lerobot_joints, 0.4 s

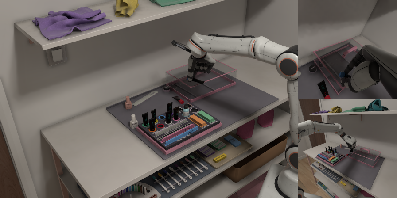R joints 15 11 90 -58 71 75, 643 -273 140, 26 -2 -97, -1 -100 1, 4, tips 22 48 176, 22 83 178, 10 64 89, -14 61 80, -31 59 72. Torso joints 297. Base. Camera 47 1097 931, 45 -72 -52, -86 -51 -5
{"j1.pos": 15.2, "j2.pos": 10.8, "j3.pos": 90.4, "j4.pos": -58.1, "j5.pos": 70.8, "j6.pos": 75.2, "grip.pos": 3, "thumb_x.pos": 21.9, "thumb_y.pos": 48.3, "thumb_z.pos": 176.4, "index_x.pos": 22.3, "index_y.pos": 83.5, "index_z.pos": 177.8, "middle_x.pos": 9.7, "middle_y.pos": 64.4, "middle_z.pos": 88.9, "ring_x.pos": -14.1, "ring_y.pos": 60.7, "ring_z.pos": 79.5, "little_x.pos": -31.1, "little_y.pos": 59.3, "little_z.pos": 72.2, "t1.pos": 296.5, "forward.pos": 0.0, "left.pos": 0.0, "turn_left.pos": 0.0}

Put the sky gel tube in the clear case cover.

{"j1.pos": 15.9, "j2.pos": 11.2, "j3.pos": 92.3, "j4.pos": -58.8, "j5.pos": 68.7, "j6.pos": 77.7, "grip.pos": 0, "thumb_x.pos": 23.9, "thumb_y.pos": 61.3, "thumb_z.pos": 172.4, "index_x.pos": 24.3, "index_y.pos": 70.5, "index_z.pos": 173.8, "middle_x.pos": 9.6, "middle_y.pos": 64.5, "middle_z.pos": 88.9, "ring_x.pos": -14.8, "ring_y.pos": 60.5, "ring_z.pos": 79.7, "little_x.pos": -30.3, "little_y.pos": 58.9, "little_z.pos": 72.1, "t1.pos": 296.6, "forward.pos": 0.1, "left.pos": 0.1, "turn_left.pos": 0.0}
